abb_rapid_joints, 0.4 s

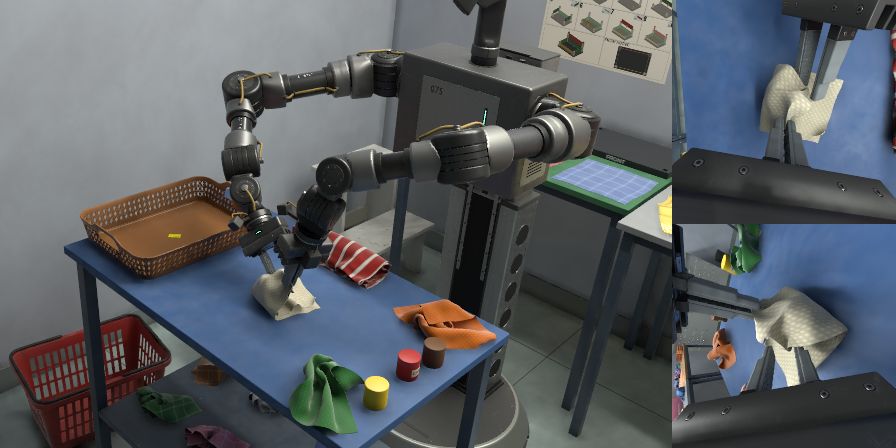R joints 80 40 -106 93 -22 15 -64, 572 -114 49, 14 77 -63, 54 -59 -60, 27. L joints 96 -2 -114 67 -50 16 60, 609 -54 79, 7 -32 -94, -96 23 -15, 4. Torso joints 704. Base. Camera 1591 918 947, -67 -58 -47, -68 73 7
T_ROB_R: MoveAbsJ [79.6,40.3,-106.0,93.3,-22.1,14.7,-64.3], vmax, fine, tool0;
T_ROB_R: g_MoveTo 26.9;
T_ROB_L: MoveAbsJ [95.9,-1.8,-113.6,66.9,-50.2,16.2,60.4], vmax, fine, tool0;
T_ROB_L: g_MoveTo 3.9;
Set_torso [703.7];
Set_base [0.0,0.0,0.0];

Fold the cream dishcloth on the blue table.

T_ROB_R: MoveAbsJ [81.2,40.5,-106.8,98.7,-24.4,7.4,-53.7], vmax, fine, tool0;
T_ROB_L: MoveAbsJ [95.4,-3.3,-114.8,64.7,-51.8,19.5,58.9], vmax, fine, tool0;
T_ROB_L: g_MoveTo 0.0;
